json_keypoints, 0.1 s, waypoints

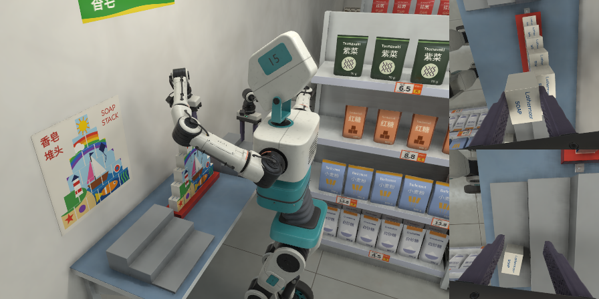R 342 -370 171, 0 1 -100, 98 -21 0, 66. L 463 40 393, -1 -17 -99, 100 -1 -1, 46. Base. Camera -263 1269 1059, 37 -80 -48, -91 -41 -2
{"right": {"points": [341.6, -371.2, 290.5, 299.8, -361.5, 170.5, 383.5, -379.2, 170.5]}, "left": {"points": [463.9, 60.0, 511.0, 495.9, 39.9, 392.5, 430.4, 40.3, 392.9]}, "base": [0.0, 0.0, 0.000]}

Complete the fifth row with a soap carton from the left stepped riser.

{"right": {"points": [323.6, -414.3, 265.9, 281.8, -405.4, 145.9, 365.5, -423.2, 145.9]}, "left": {"points": [484.9, 15.6, 511.7, 515.1, -3.1, 393.3, 455.6, -5.2, 393.4]}}
